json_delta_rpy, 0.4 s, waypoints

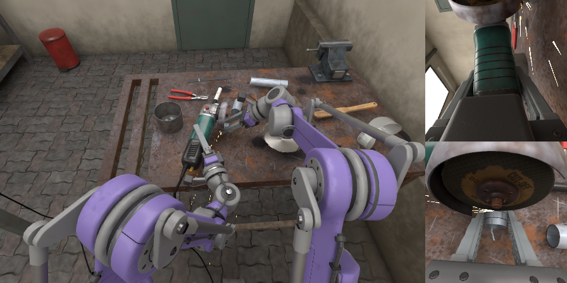R 575 -87 20, 22 66 -72, 94 -34 -3, 36. L 494 15 83, 95 31 1, 1 1 -100, 60. Camera 32 -5 665, 59 -4 -80, -7 -100 0

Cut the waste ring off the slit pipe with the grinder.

{"right": {"position": {"x": 2.0, "y": 0.0, "z": -5.2}, "rotation": {"roll": -0.6, "pitch": -0.3, "yaw": -0.3}, "grip": 0.32}, "left": {"position": {"x": -1.3, "y": 1.4, "z": -4.0}, "rotation": {"roll": 0.0, "pitch": 0.0, "yaw": -0.2}, "grip": 0.63}}
